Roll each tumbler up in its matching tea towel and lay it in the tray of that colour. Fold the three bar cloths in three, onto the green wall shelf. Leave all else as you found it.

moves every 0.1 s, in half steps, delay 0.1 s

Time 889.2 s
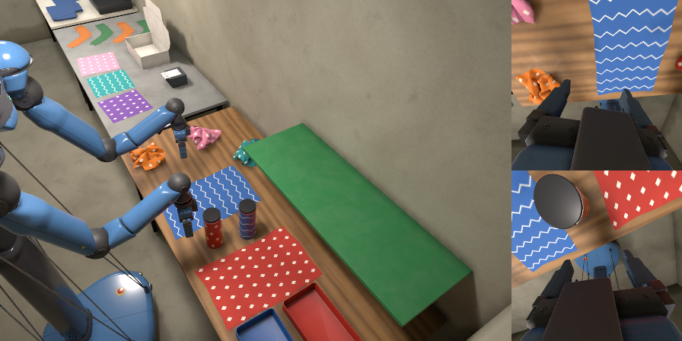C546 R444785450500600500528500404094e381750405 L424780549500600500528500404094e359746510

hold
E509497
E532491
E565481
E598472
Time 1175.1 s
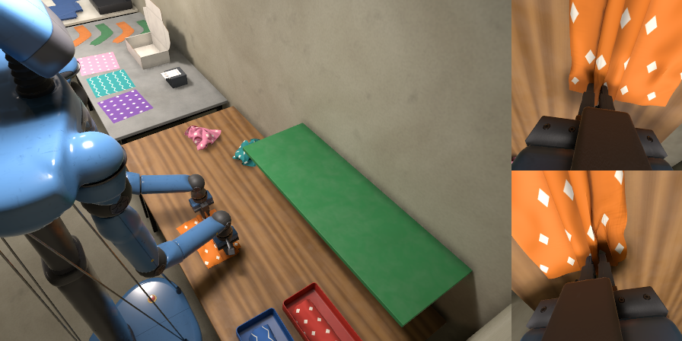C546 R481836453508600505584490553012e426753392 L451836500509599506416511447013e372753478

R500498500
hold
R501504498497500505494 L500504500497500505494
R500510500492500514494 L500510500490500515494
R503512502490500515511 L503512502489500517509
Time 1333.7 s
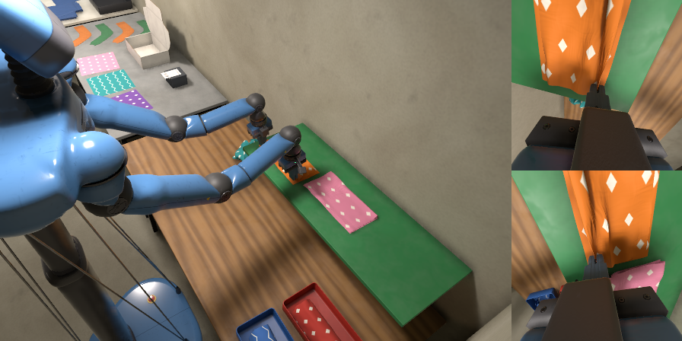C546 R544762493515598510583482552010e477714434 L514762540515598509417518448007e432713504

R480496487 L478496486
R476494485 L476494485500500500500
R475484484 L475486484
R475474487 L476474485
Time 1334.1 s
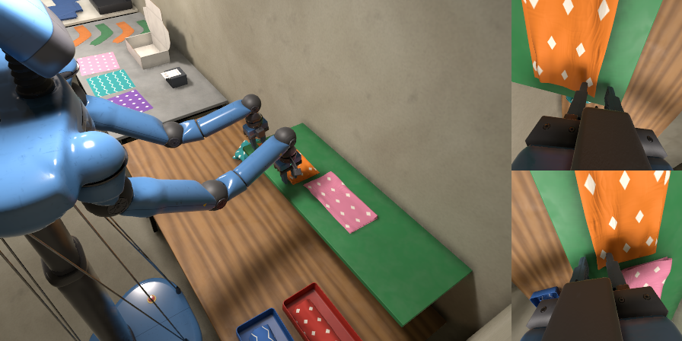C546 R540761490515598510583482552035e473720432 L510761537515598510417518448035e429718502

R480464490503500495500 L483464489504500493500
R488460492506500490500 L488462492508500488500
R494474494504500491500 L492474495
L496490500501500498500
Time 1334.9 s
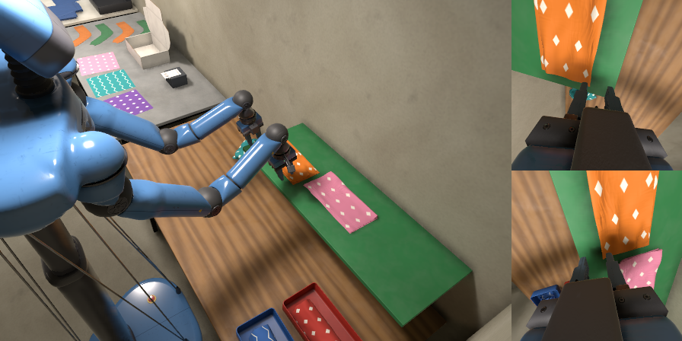C546 R536753487521597513582476552035e469725429 L506753535520597513418524448035e424724500

B500502500
B500508500
B500516500
B500525499
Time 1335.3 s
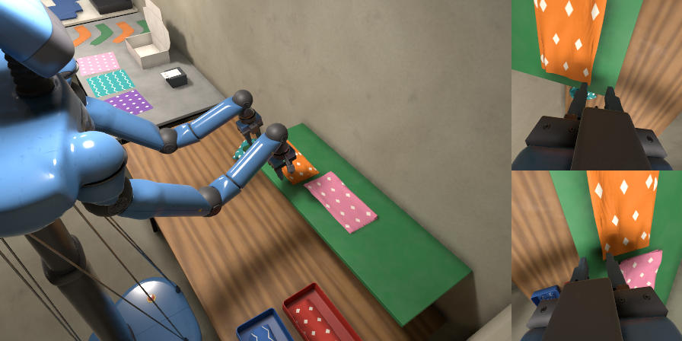C546 R535753488520597513582476552035e468725430 L505753536520597513418524449035e424724501

R495498508 B500533499
B500540500
L496500507 B500546500
B500551499
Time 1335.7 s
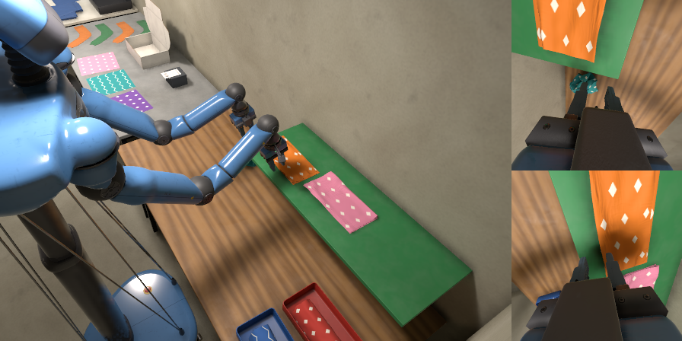C546 R527753502521597513582476552035e461725442 L497753549520597513418524449035e417724512

B500556499
B500558499
B500560499
B500561499
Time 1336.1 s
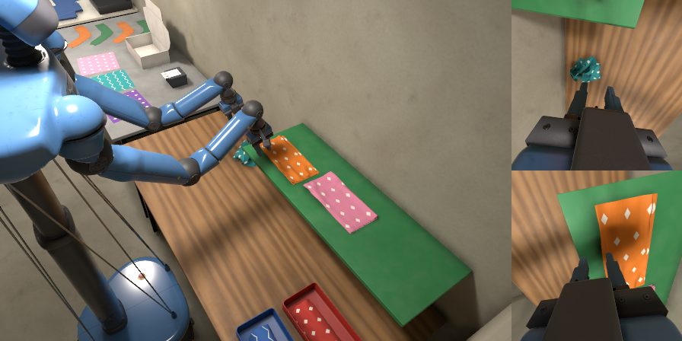C546 R514753522521597513582476551035e448725462 L484753570520597513418524449035e404724533

B500562500
B500560499
B500557499
B500552499
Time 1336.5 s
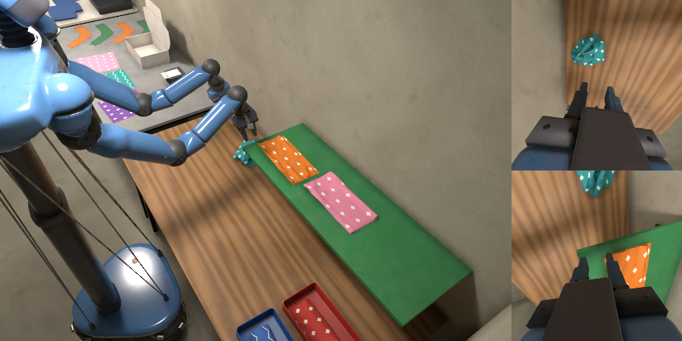C546 R499753545521597513582476551035e434725485 L470753593520597513417524449035e390724556

B500548500
B500542500
B500536499
B500528499
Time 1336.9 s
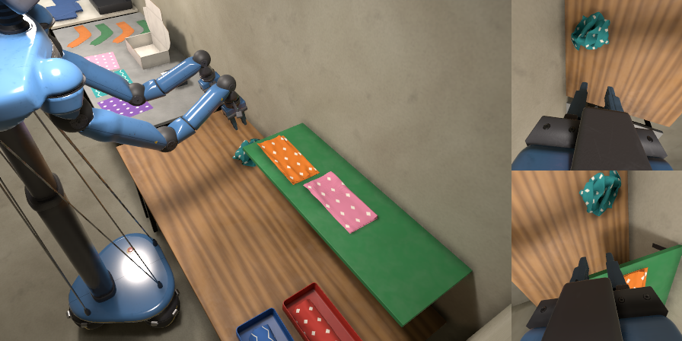C546 R488753563521597513582476551035e422725503 L459753610520597513417524449035e378724574

B500520500
B500511500
hold
hold
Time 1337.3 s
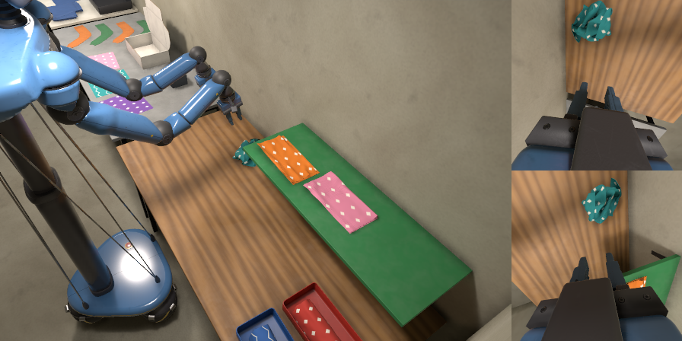C546 R484753569521597513582476551035e417725511 L455753617521597512417524449035e373724582

hold
hold
hold
hold
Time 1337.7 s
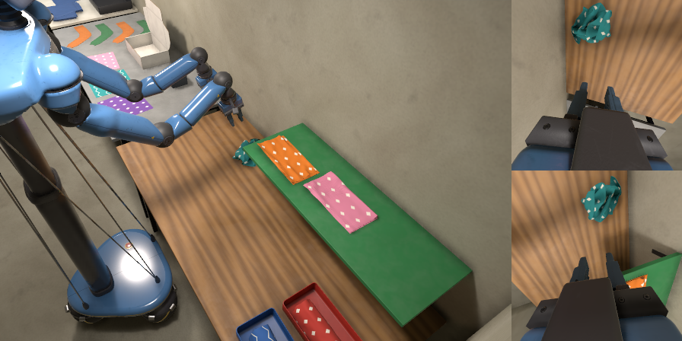C546 R485753567521597513583476551035e417725510 L456753615520597513417524449035e374724582

R498490503502500497500 L502498504496486495497 B500500500
R500480500504500493500 L512496500490472489500
R501470498505500492500 L519494500485460486500
R503464499506500490500 L523492500483450482500
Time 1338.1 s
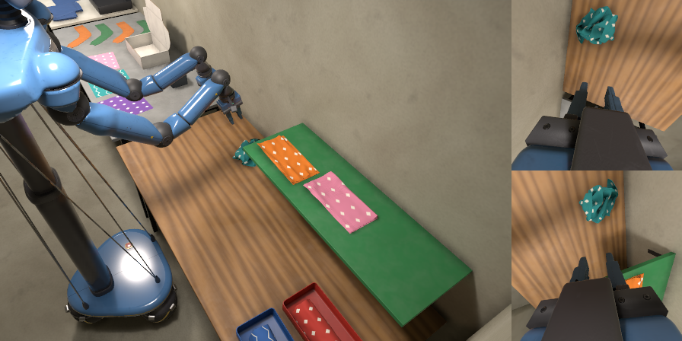C546 R485750568524596515582472550035e417726510 L457753616524597511427525437035e373724582

R503462502507500488500 L524492503481444481500
R500462504507500488503 L523492505479444480497
R500462504507500488500 L522490507478446482500
R501462503507500488500 L522490507476446482500
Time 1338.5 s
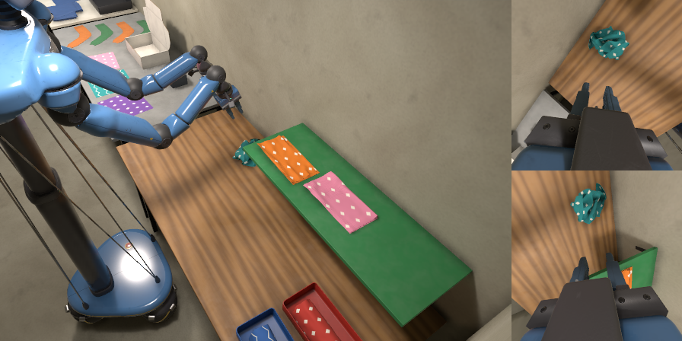C546 R486742568532593520579462548035e415727510 L463751617533594509463521410029e374724583

R502462501507500488500 L523488505476446482500
R503462502507498488500 L523488505474446481500
R503460502507498488500 L521488504473446483500
R502460501507500488500 L521490504470448484500
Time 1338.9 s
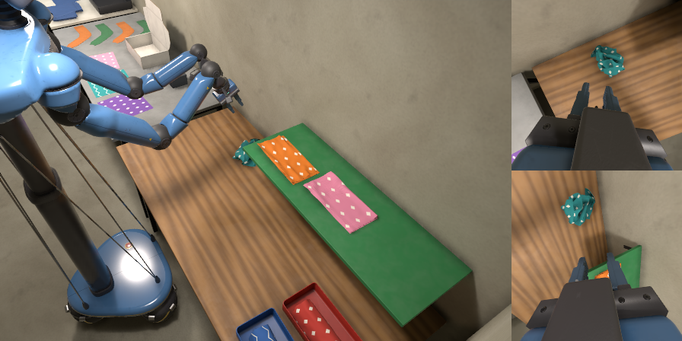C546 R486734569540588526574452547038e414728509 L468749618542590506505504400029e374723585

R501460503507500488500 L520488506470448484500
R501462503509500486500 L520488506469448485500
R501462503509500486500 L520486506467450484500
R502460501507500488503 L520484506465450485500
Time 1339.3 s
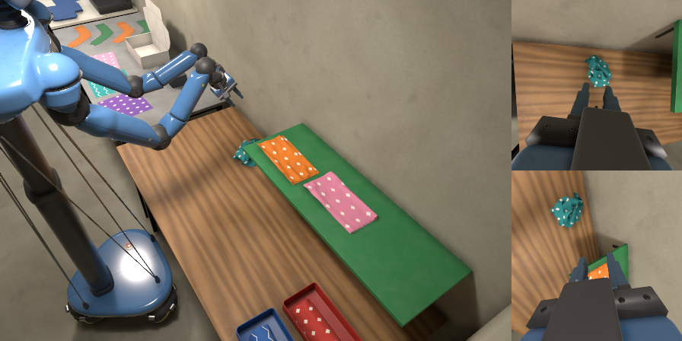C546 R486725570549582531569442543038e414728509 L472746619551586504542479412029e374722586

R502460501506500487500 L517484506465452485500
R503460502506500487500 L517484506465452485500
R502462501506500490500 L517484506464452487500
R502460501506500490500 L519484507461452487500
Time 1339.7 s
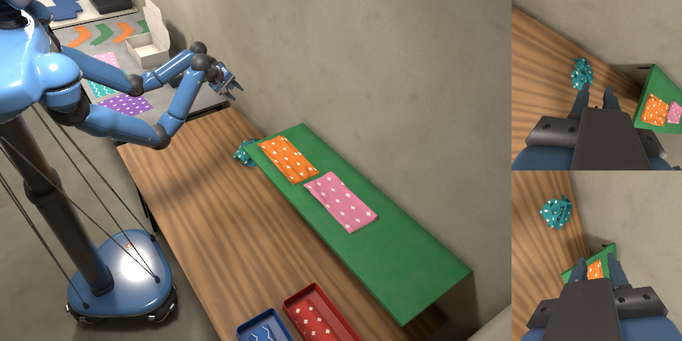C546 R487716570556575535564434540041e413728510 L477743621559581502566453442029e373722587

R502460501505500492500 L516484508459454486500
R502462501505500492500 L516482508459456486500
R502462501505500492500 L516480508459456486500
R501462503504500493500 L516480508459456486500
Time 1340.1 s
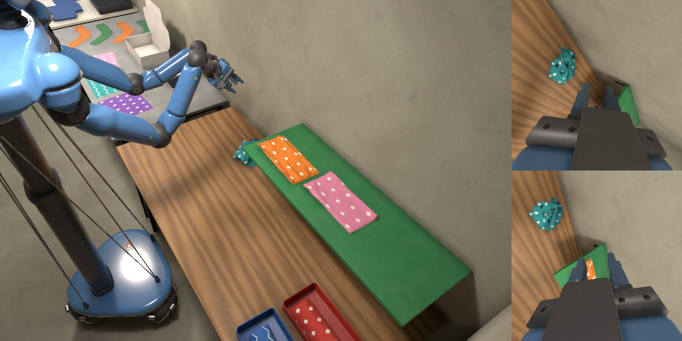C546 R487708570561570538559428538041e414727511 L480740623566575499574434485029e373721589

R502460501504500493500 L516482508458456488500
R502460501504500493500 L514482509455458488500
R503460502505500492500 L514480509454460487500
R503462502505500492500 L512480510454460487500
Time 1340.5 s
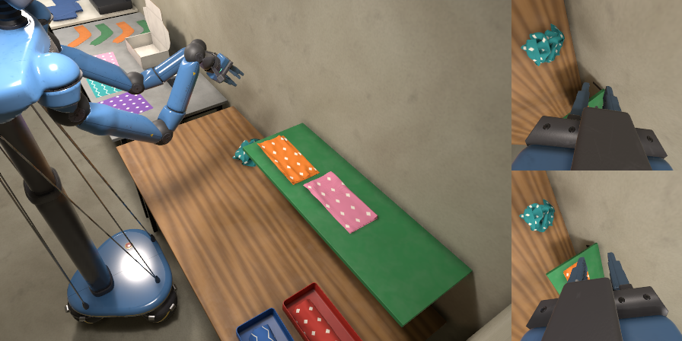C546 R488699571564565540555424535041e415725513 L484735624574568499565430531029e373720590

R503462502504500493500 L512480510454460487500
R503460502504500493500 L512480510453462489500
R503460502505500492500 L511478512453464489500
R503462502505500492500 L511478512454464487500
